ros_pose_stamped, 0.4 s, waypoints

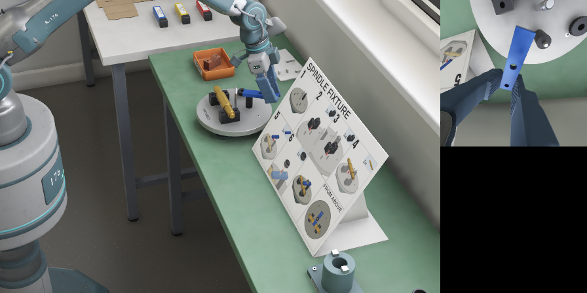R 705 293 113, 31 -3 -95, 11 99 0, 21. Base. Camera 756 -1378 1235, -9 78 -62, 99 12 0
pose: {position: {x: 0.7046, y: 0.2931, z: 0.1127}, orientation: {x: 0.057, y: 0.986, z: -0.008, w: 0.158}}
gripper: {position: 0.0206}
base: {forward: 0.0000, left: 0.0000, turn_left: 0.000}

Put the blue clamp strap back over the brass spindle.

pose: {position: {x: 0.6348, y: 0.3271, z: 0.1391}, orientation: {x: -0.181, y: 0.971, z: 0.031, w: 0.152}}
gripper: {position: 0.0004}
base: {forward: 0.0000, left: 0.0002, turn_left: 0.000}
